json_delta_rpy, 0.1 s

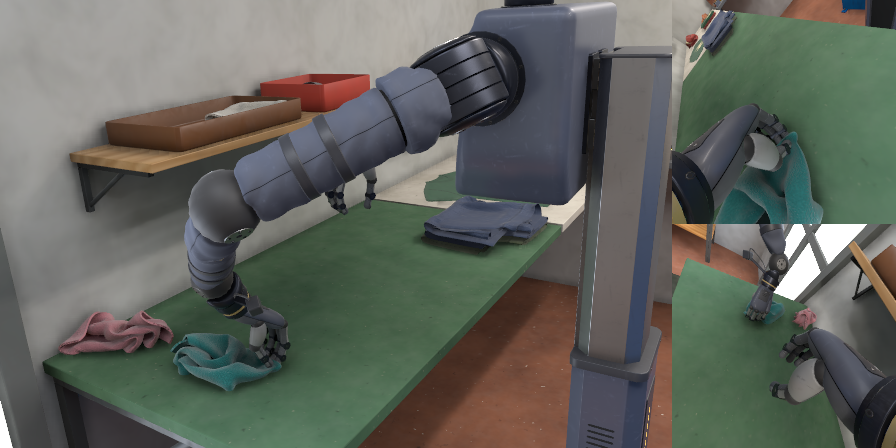R 427 -95 253, 0 -1 -100, 52 85 -1, 41, tips 15 19 124, 21 75 125, 4 75 125, -13 75 122, -28 77 110. L 461 186 15, 2 8 -100, 27 96 8, 0, tips 18 -47 119, 20 -62 124, 4 -61 124, -13 -58 122, -28 -61 110. Base. Camera -252 993 647, 53 -79 -32, -84 -54 -5

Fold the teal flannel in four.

{"left": {"middle": {"middle_x": 0.3, "middle_y": 1.0, "middle_z": 0.5}}}
